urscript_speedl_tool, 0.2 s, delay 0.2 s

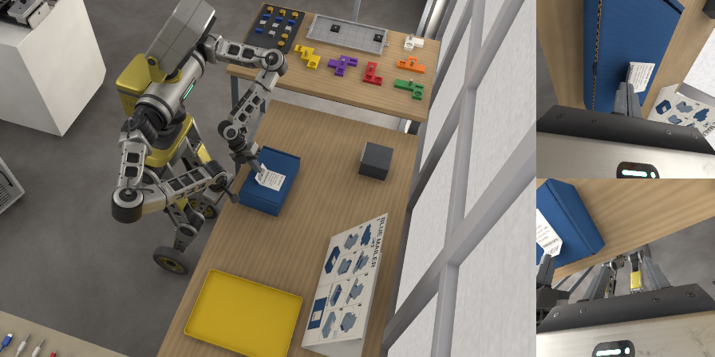R -124 1417 898, 6 98 16, -52 17 -84, 60. L 0 1463 1061, 52 83 -21, 77 -56 -31, 0. Base. Camera 1579, 2 82 57, 100 -3 0

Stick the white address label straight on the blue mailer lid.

speedl(in_tool([0.000, 0.000, 0.000, 0.00, 0.00, 0.00]), a=5) # right
rq_move(116) # right
speedl(in_tool([0.000, 0.000, 0.000, 0.00, 0.00, 0.00]), a=5) # left
rq_move(176) # left
set_base([0.000, 0.000, 0.00])
